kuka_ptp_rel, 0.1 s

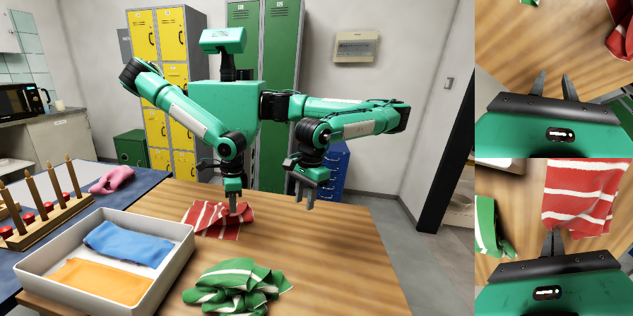R joints 111 -10 -120 83 -62 61 149, 515 161 104, -1 1 -100, -93 -36 0, 2. L joints 92 72 -92 118 90 -90 1, 489 373 148, 1 0 -100, -71 -71 -1, 34. Torso joints 594. Base. Camera 1081 338 516, -89 -25 -38, -27 96 0

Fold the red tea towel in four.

R: PTP_REL {A1 0.20, A2 0.90, A3 0.72, A4 0.66, A5 -0.35, A6 0.70, A7 -3.70}
R: GRIP(5.3)
L: PTP_REL {A1 -0.07, A2 -0.17, A3 0.00, A4 -0.01, A5 -0.05, A6 0.05, A7 0.16}
